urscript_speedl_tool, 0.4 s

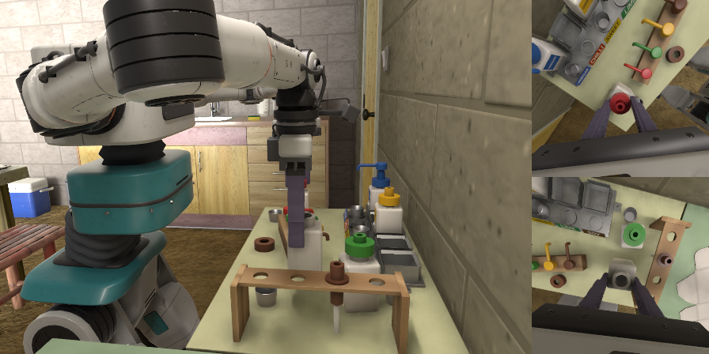R 44 236 602, -1 100 0, -10 0 -100, 55. L 78 248 999, 0 100 0, -81 0 -58, 46. Base. Camera 359, -1 23 97, 100 3 0

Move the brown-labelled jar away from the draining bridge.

speedl(in_tool([0.000, 0.001, 0.078, -0.02, 0.01, -0.03]), a=5) # right
rq_move(157) # right
speedl(in_tool([0.000, 0.000, 0.000, 0.00, 0.00, 0.02]), a=5) # left
rq_move(139) # left
set_base([0.000, 0.000, 0.000])
